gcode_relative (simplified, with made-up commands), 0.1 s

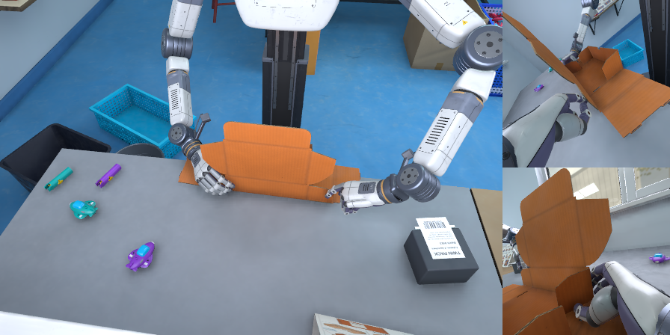R 407 -115 783, 20 84 -51, 91 3 41, 38, tips 17 23 124, 21 77 126, 4 74 125, -13 70 121, -27 71 109. L 469 223 802, -10 -9 -99, 18 98 -10, 0, tips 33 -78 95, 29 -109 122, 5 -40 64, -10 -38 58, -22 -38 55. Base. Camera 1093 57 1608, -67 -11 -74, -14 99 -1

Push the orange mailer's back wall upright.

T1 G91 G1 X0.0 Y0.0 Z0.0 A0.0 B0.0 C0.0 S37.9
T2 G91 G1 X-14.6 Y-0.4 Z0.5 A0.0 B-1.0 C2.9 S0.0
